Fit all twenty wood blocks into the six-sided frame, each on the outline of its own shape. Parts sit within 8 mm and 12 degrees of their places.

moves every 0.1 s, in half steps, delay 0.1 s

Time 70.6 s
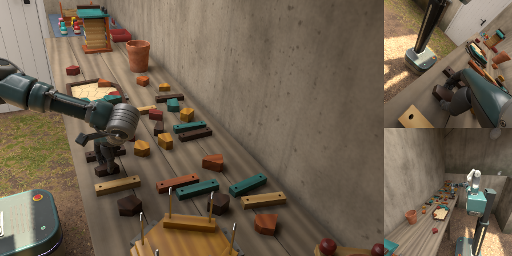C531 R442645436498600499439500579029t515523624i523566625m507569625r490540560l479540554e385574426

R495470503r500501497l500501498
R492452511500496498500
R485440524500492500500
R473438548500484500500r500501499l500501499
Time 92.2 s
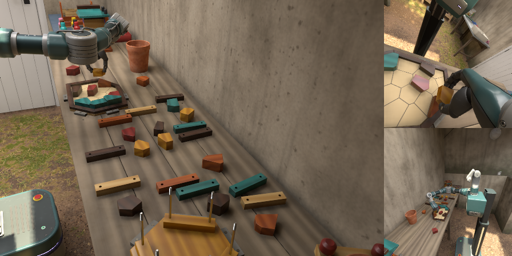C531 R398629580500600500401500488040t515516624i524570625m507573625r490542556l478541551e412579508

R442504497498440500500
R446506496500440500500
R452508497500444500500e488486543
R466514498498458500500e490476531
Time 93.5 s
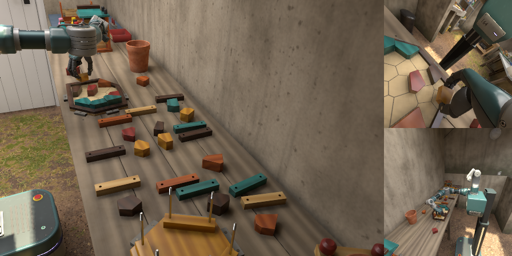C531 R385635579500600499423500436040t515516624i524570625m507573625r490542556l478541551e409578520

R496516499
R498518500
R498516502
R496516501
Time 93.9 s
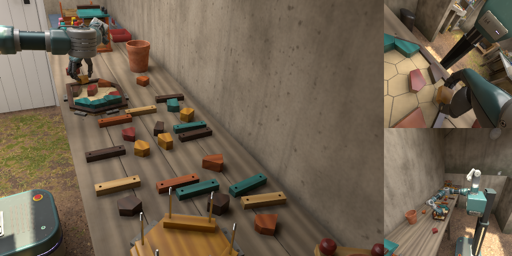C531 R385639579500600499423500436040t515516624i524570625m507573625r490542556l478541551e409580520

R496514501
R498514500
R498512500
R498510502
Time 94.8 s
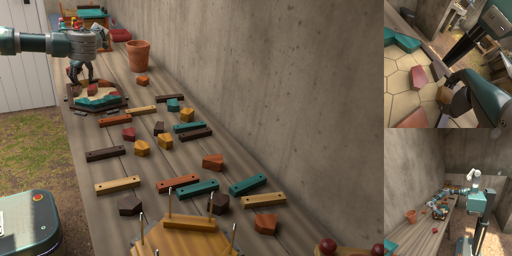C531 R385643579500600499423500436040t515516624i524570625m507573625r490542556l478541551e408582520

Rt500499500i500501500m500501500
R498498502t500499500i500502500m500502500
Rt500498500i500503500m500503500
R498494502t500498500i500503500m500503500
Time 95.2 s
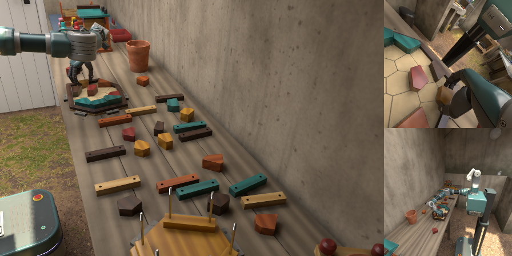C531 R384643579500600499422500437043t515514624i524571625m507574626r490542556l478541551e408582520

R498486500t500493500i500511500m500509500r500500503l500500502
R498474498t500488500i500516500m500513500r500499504l500499503
R503460493500506500500t500487500i500518500m500515500r500497504l501498506e507478487
R512452482500516500500t500492500r500499505l500499504e513470474
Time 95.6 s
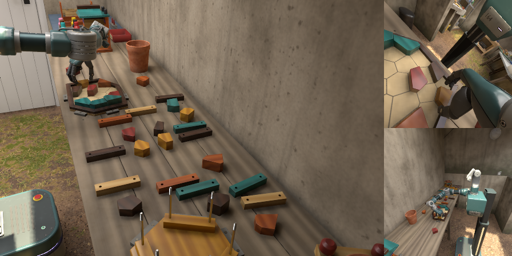C531 R385639579500600500422500437066t515505624i524585625m507586626r490542559l478541553e409579519

R526458460500532500500t500497500r500499504l500500503
R542470439500548500500r500501503l500500502
R558480419500560500500t500501500r500500502
R566486407500564502500r500500502l500500502e514496362
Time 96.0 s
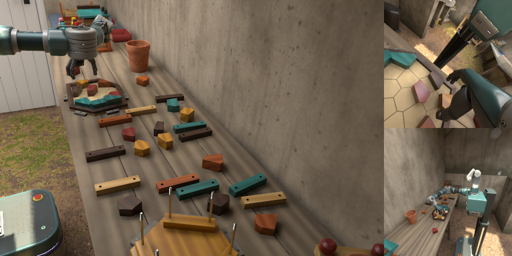C531 R392631569500600500408500460079t515500624i524593625m507593626r490540564l478540558e414576500

R569490401500566502500e501492354
R569492401500566500500r500500501l501500501e489494362
R569496401500564500500l501499501e478498368
R571496402500564500500e470496378
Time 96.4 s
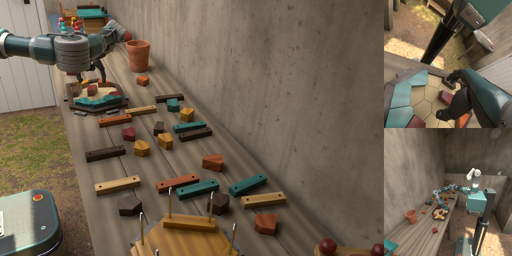C531 R405630551500600500400500502078t515500624i524593625m507593626r490540566l478540559e413575477

R571496402498566500500e462494387
R571496402498566500500e453496391
R572500400500566500500e451496403
R570502399500564500500
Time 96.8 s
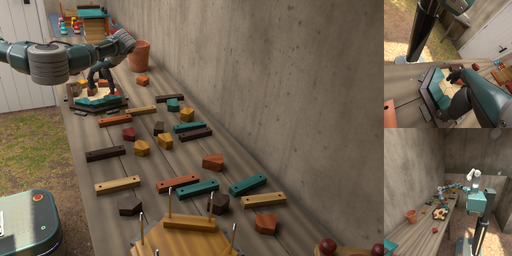C531 R422629527499600499415500553078t515500624i524593625m507593626r490540566l479539560e402574447

R569504401500564500500
R569504401498566498500
R571506402498566498500
R569508403500564500500
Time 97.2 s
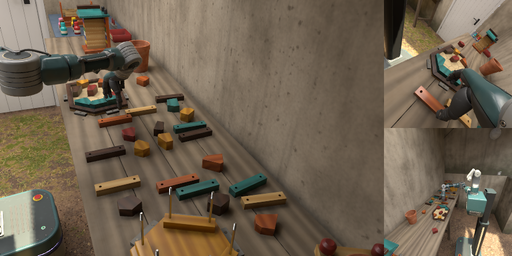C531 R437630505499600499450500587078t515500624i524593625m507593626r490540566l479539560e392574432

R564510410500562500500
R553510423498558500500e469494470
R537514446498544498500e479492480
R522520468498530498500
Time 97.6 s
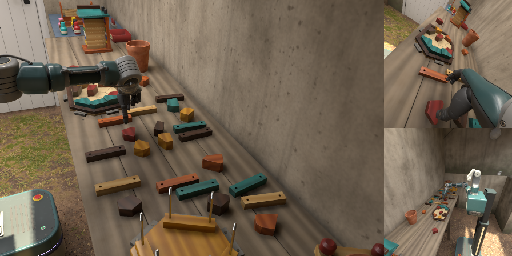C531 R450633487498600499492501600078t515500624i524593625m507593626r490540566l479539560e385573426

R509522485498516498500
R501516496
R498508502500500500500
hold
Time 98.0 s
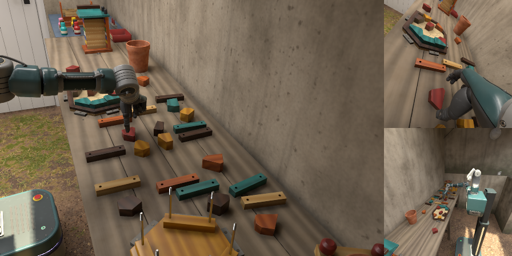C531 R453637484499600499502501600078t515500624i524593625m507593626r490540566l479539560e384574425

hold
hold
R496506501t500505500i500494500m500495500
R496516501
R498528502t500505500i500494500
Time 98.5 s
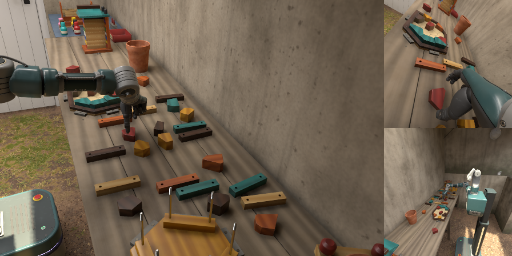C531 R452637484499600499502501600076t515501624i524592625m507592626r490540566l479539560e385574426

R498532502t500505500i500494500m500495500
R498530502t500505500i500494500m500495500
R498522500t500504500i500494500m500495500
R498510500t500504500i500495500m500495500
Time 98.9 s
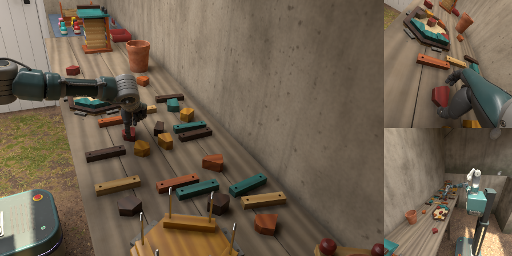C531 R452645484498600499502501600060t515509624i524583625m507585626r490540566l479539560e386575427

Rt500504500i500495500m500495500
R496498501t500504500i500495500m500494500
Rt500504500i500495500m500494500
Rt500501500i499500500m500499499
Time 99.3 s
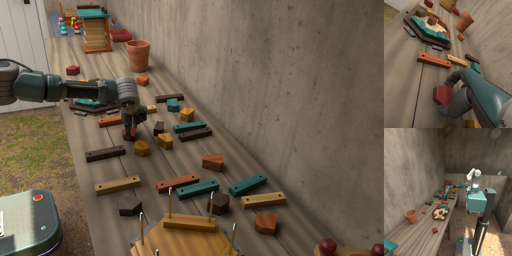C531 R452646484499600499502501600051t515511624i524577625m507578626r490540566l479539560e386575427

Rt501506500i499499500m500498499r500500499l500500499
Rt501511499i499497500m500497499r500500497l500500497
Ri500496499m500496499l501500497
Rt500511499i500494499m500494499r500500497
Rr500500497l501501497
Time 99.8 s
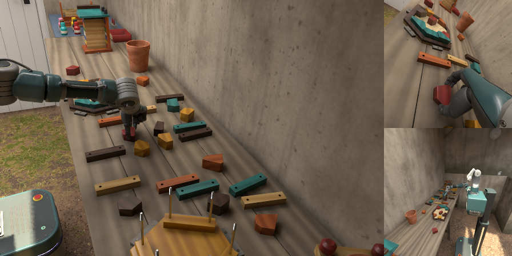C531 R452646484499600499502501600050t515513624i524577625m507579625r490540563l479539557e386575426

hold
Rr500500497l500500498
Rr500500497l500500498
R498496502
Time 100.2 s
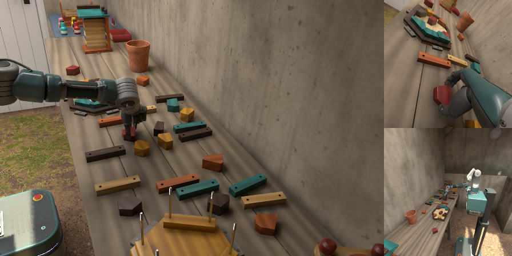C531 R452646484499600499502501600050t515513624i524577625m507579625r490540559l479540554e386575426

R498484502
R495470503r500501498l500501498
R492452511
R483440523
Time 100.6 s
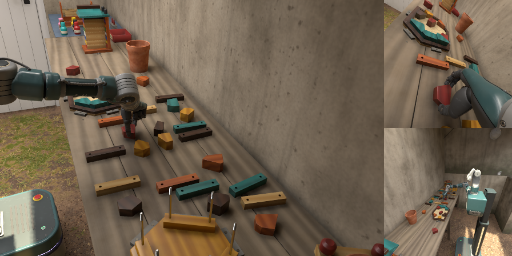C531 R452640485499600499502501600050t515513624i524577625m507578625r491541557l479541552e385574426

R470438549r499501499l500501499
R455444575500502500500
R443460599
R434476614500502500500r500502500
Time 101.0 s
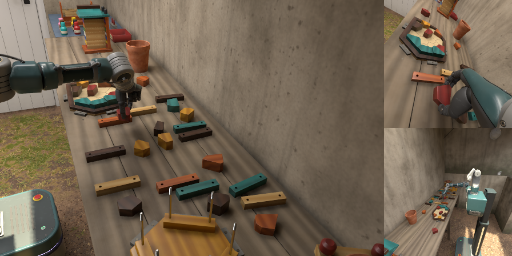C531 R444629499499600499503501600049t515513624i524577625m507578625r490541556l478542551e384573425

R430488623500502500500e527496521
R428492625502504500500e535494531
R428494623e539496540
R428496621502504500500e546496549
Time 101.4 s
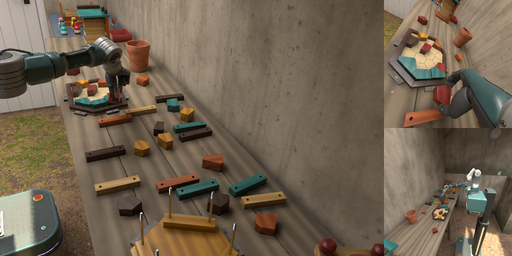C531 R430627525499600499505501600049t515513624i524577625m507578625r490543556l478542551e391572432

R428498623e551496563
R428500623500504500500
R428502623
R428504623500504502500
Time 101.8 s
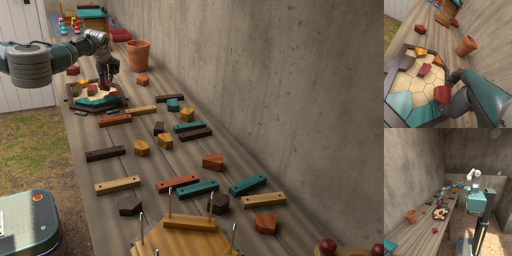C531 R416627551499600498507502600049t515513624i524577625m507578625r490543556l478542551e403571448

R428506623
R431508619502504500500e542500612
R435510610
R443510595
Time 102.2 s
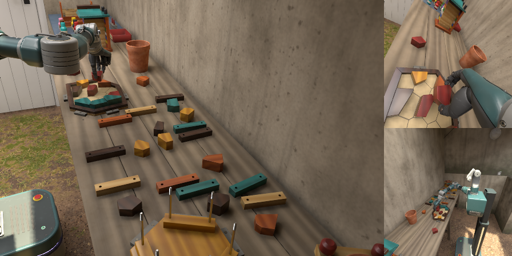C531 R402629576499600499509501600049t515513624i524577625m507578625r490543556l478542551e412572472

R459514568500502500500
R474518540
R486518518
R493516507
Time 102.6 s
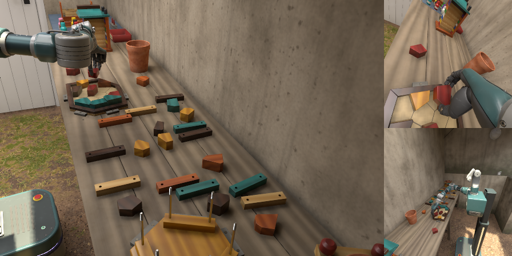C531 R396633586499600499510502599049t515513624i524577625m507578625r490543556l478542551e414574483

hold
hold
hold
R498500500
R498504498
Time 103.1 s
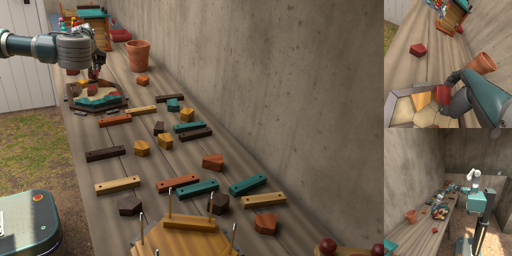C531 R396634586499600499510501599049t515513624i524577625m507578625r490543556l478542551e414575483

R498508498
R498508500
R498508502
R498508502
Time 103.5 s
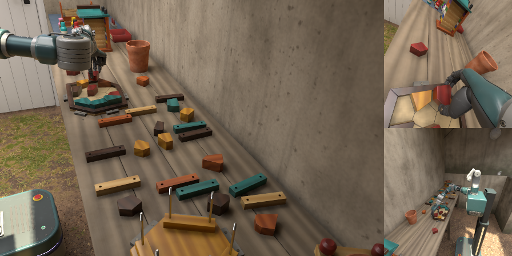C531 R396636586499600499510501599049t515513624i524577625m507578625r490543556l478542551e414576483

R498508500
R496508499
R496508499
R498508500
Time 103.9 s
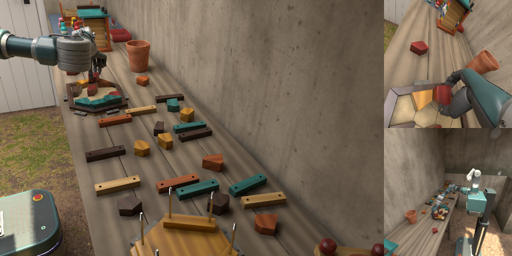C531 R396637586499600499510501599049t515513624i524577625m507578625r490543556l478542551e414577483

R498506498
R499506496
R498508498t502511499i499494500
R498508500
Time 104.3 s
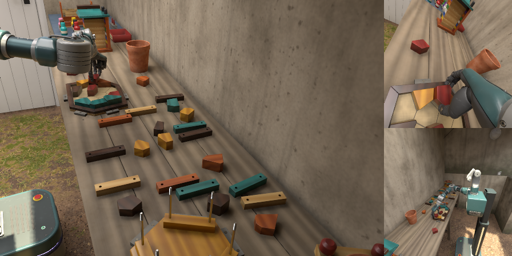C531 R396639585499600499510501599049t515513624i524577625m507578625r490543556l478542551e414578482

R498508502
R498508502
R498510500
R498510500e500500500
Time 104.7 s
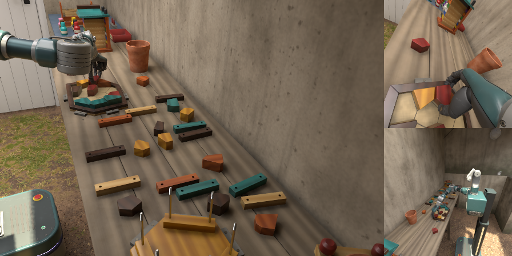C531 R396641585499600499510501599049t516513624i524576626m507578625r490543556l478542551e414579483

R498508500
R496508501
R496506501
Rt500511499
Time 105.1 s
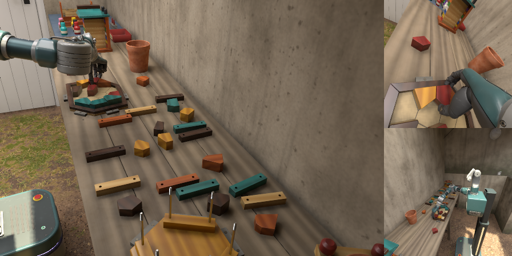C531 R396643585498600499510501599049t516513624i524576626m507578625r490543556l478542551e414579483

hold
R498500502
hold
hold
Rt500508499i499496499m500496499
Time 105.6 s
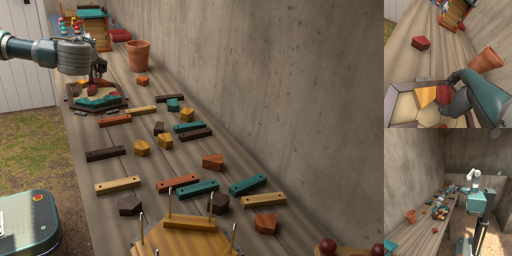C531 R396643585499600499510501599050t515513624i524576626m507578625r490543556l478542551e414580483

Rt500503500i500499500m500499500
R498498502500498500500t500499500i500501500m500501500
Rt500499500i500501500
Rt500498500i500502500m500502500
R496496499t500498500i500503500m500503500
R496486499500502500500t500495500i500507500m500506500r500499501l500499501
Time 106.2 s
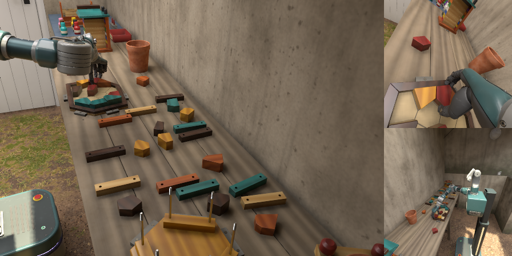C531 R396643585498600499509501600054t515510624i524578626m507580626r490543556l478542551e414579483

R498474498t500490500i500512500m500510500r500500503
R503460493500502500500t500487500i499515500m500513500r500498506l500499504
R514450482t500492500r500499503
R531456463r500497504l501499506
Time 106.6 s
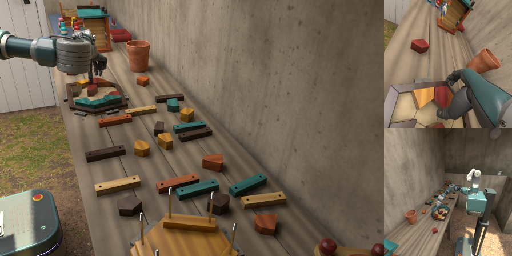C531 R397637584498600499510501599079t515499625i524593626m507593626r490542561l478540553e414576480

R550468442r500499505
R568480421l501499504e482484413
R578486409r500500502e475486406
R583490406500502498500r500500501e470492411
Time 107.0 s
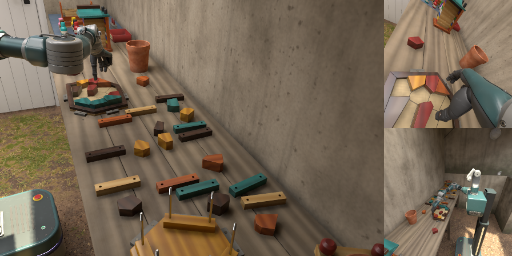C531 R409631571498600499510501599083t515498625i524596626m507596626r490540566l479539559e410572463

R583492406
R583492404
R583496404
R583496404
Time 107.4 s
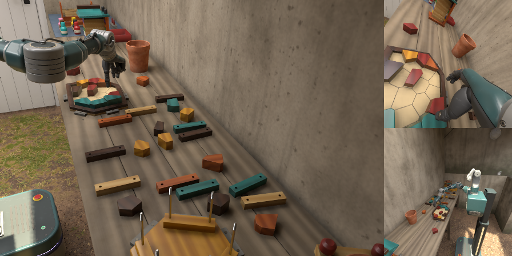C531 R425629553499600500511501599083t515498625i524596626m507596626r490540566l479539559e404572450

R583498404
R583500404e480498468
R583502404498502500500
R583504406
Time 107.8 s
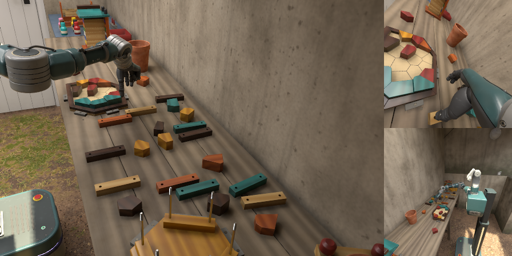C531 R445629529498600500511501599083t515498625i524596626m507596626r490540566l479539559e398573440

R583506406
R583508406500500498500
R581508405
R573510414e514506521
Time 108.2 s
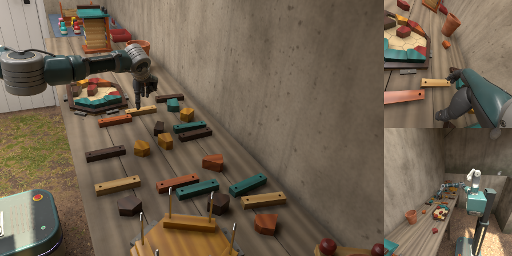C531 R463631509498600500512501599083t515498625i524596626m507596626r490540566l479539559e398576440

R563510426e519504528
R545516447e519506528
R526522468498502498500
R511520486
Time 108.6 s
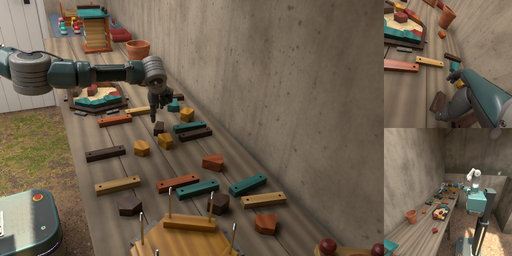C531 R476634495498600500512501599083t515498625i524596626m507596626r490540566l479539559e401577444

R503514496
R498506500
hold
hold
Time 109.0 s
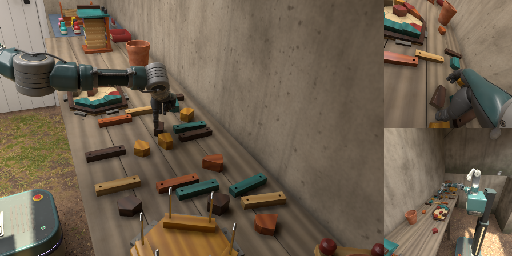C531 R477637493499600499513501599083t515498625i524596626m507596626r490540566l479539559e401577445

hold
R497506504500498500500t500504500i500496500m500495500
R497514506500496500500
R497524506t500504500
R497528504498496500500t500504500i500497500m500495500
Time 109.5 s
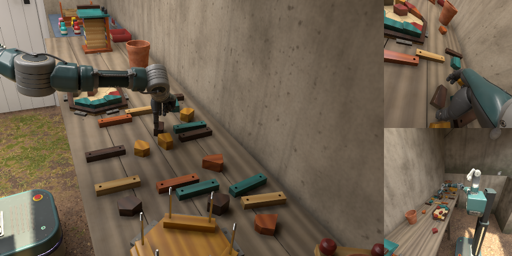C531 R477639494499600499511501599076t515501625i523592626m507591626r490540566l479539559e402579446

R497524504t500504500i500497500m500495500
R497518504t500504500i500497500m500495500
Rt500504500i500497500m500495500
R496502499t500504500i500497500m500495500
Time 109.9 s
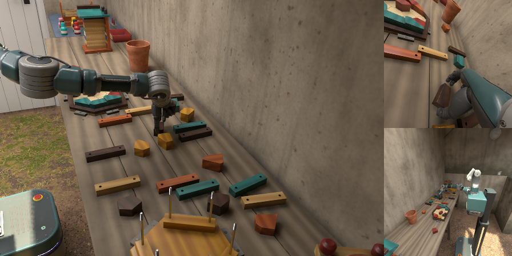C531 R477644494499600498510502600067t515506625i523589626m507586626r490540566l479539559e402580447

Rt500504500i500496500m500495500
Rt500504500m500495500
Rt500504500i500496500m500495500
Rt500504500i500496500m500494500
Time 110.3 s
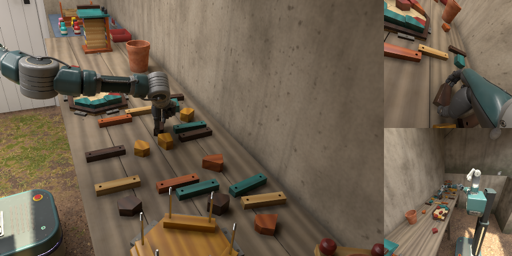C531 R477645494499600499510502600057t515510625i523585626m506580626r490540566l479539559e402581447

Rt500499500i500496500m500500499
Ri500496500
Ri500496500
Rt500504500i500499500m500497500
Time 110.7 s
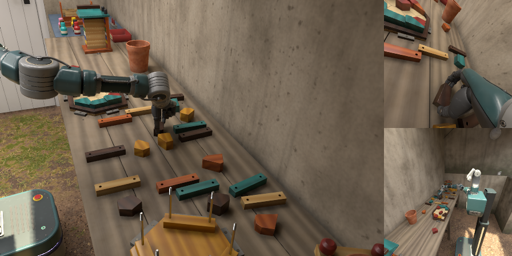C531 R477645494499600498510502600056t515508625i524581626m506579625r490540566l479539559e402581447

Rt500509500i500498500m500495500r500500498l500501498
Rt501512499i500497499m500494499r500500497l501500497
Rr500500497l501500497
R498496502t501511499i500495499m500494499r500500497l501500497
R496484501r500500497
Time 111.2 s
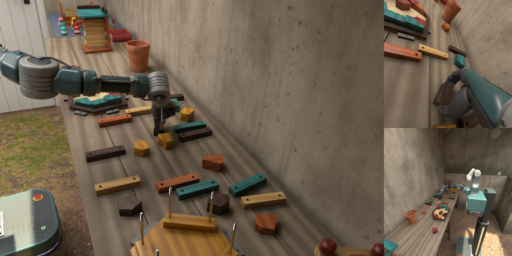C531 R477645494499600498510502600054t515511624i524581625m507578625r490540563l479539557e402581447

R495470503r500500497l500500498
R488452508i499495500r500500497l500500498
R477438516
R454436530500498500500r500501497l500501498e483474470
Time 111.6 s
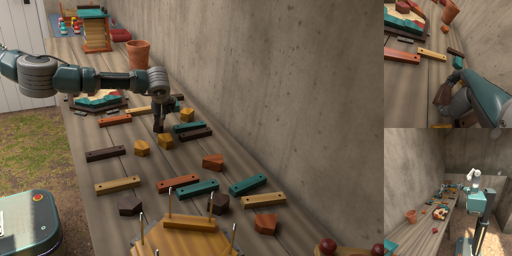C531 R476638495499600498510502599053t516511624i524581625m507578625r491540559l479539554e401577444

R432442548502496500500e480476466
R412462565502496500500e478482465
R401478573500496500500r499501499l500501499
R396488578500494500500
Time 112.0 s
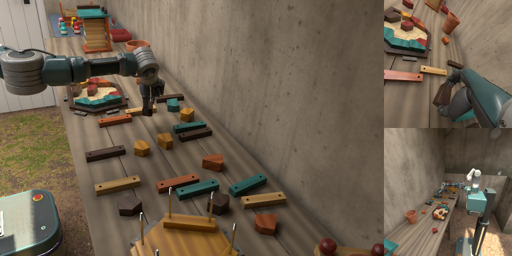C531 R461628506499600499508501600053t516511624i523581625m507578625r491541557l479540552e395573436

R393492580
R393494580500496502500r500502499l500501499
R393496580500494502500
R393498580502494500500e507492505
